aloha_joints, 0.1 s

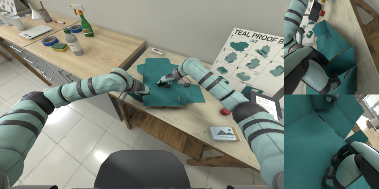R joints 51 41 -38 83 106 -81 -22, 534 -131 -4, 0 1 -100, 19 98 1, 4, tips 14 28 87, 15 53 87, 5 36 61. L joints 61 40 -58 114 74 -69 6, 449 -5 48, 34 1 -94, -5 100 -1, 0, tips 16 -31 90, 16 -43 91, 5 -38 53. Torso joints 231. Base. Head 0 48. Camera 139 1 503, 56 0 -83, 0 -100 0
[1.064, 0.694, -1.008, 1.984, 1.288, -1.209, 0.103, 0.00, 0.016, -0.031, 0.090, 0.016, -0.043, 0.091, 0.005, -0.038, 0.053, 0.897, 0.708, -0.661, 1.440, 1.848, -1.419, -0.390, 0.05, 0.014, 0.028, 0.087, 0.015, 0.053, 0.087, 0.005, 0.036, 0.061, 0.231, 0.000, 0.000, 0.000, 0.001, 0.836]

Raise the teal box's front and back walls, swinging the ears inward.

[1.103, 0.677, -1.011, 1.883, 1.435, -1.199, 0.044, 0.00, 0.016, -0.045, 0.082, 0.019, -0.032, 0.083, 0.005, -0.038, 0.053, 0.887, 0.698, -0.666, 1.421, 1.838, -1.414, -0.411, 0.13, 0.014, 0.023, 0.091, 0.014, 0.056, 0.091, 0.005, 0.037, 0.061, 0.230, 0.000, 0.000, 0.000, 0.002, 0.836]
